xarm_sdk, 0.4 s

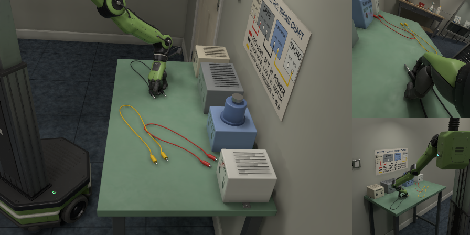R 304 -539 -5, 4 -23 -97, -99 -15 -1, 18, tips 17 24 106, 17 70 107, 6 44 74, -10 40 67. Base. Camera -805 -1252 857, 70 39 -60, 55 -83 9
arm.set_servo_cartesian([304.3, -538.6, -4.5, -179.5, -13.6, -81.7])
arm.set_gripper_position(156)
arm.move_thumb(16.9, 23.9, 106.0)
arm.move_index(17.0, 69.6, 107.3)
arm.move_middle(6.2, 43.5, 74.0)
arm.move_ring(-9.9, 40.2, 66.6)
base.move(0.0, 0.0, 0.0)

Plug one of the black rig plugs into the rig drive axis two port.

arm.set_servo_cartesian([302.1, -538.7, -6.0, -179.7, -13.6, -81.7])
arm.set_gripper_position(98)
arm.move_thumb(17.2, 27.6, 106.2)
arm.move_index(17.7, 62.4, 107.6)
arm.move_middle(6.2, 43.5, 73.8)
arm.move_ring(-9.9, 40.2, 66.7)
